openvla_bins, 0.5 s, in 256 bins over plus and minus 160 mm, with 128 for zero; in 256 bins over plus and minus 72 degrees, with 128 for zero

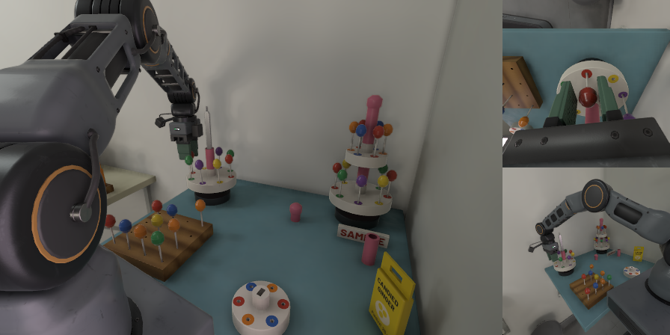R -194 -42 798, 2 95 32, 26 -32 91, 31. Base. Camera 385, -1 -93 -36

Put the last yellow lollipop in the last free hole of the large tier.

129 105 91 123 137 110 85 128 128 128
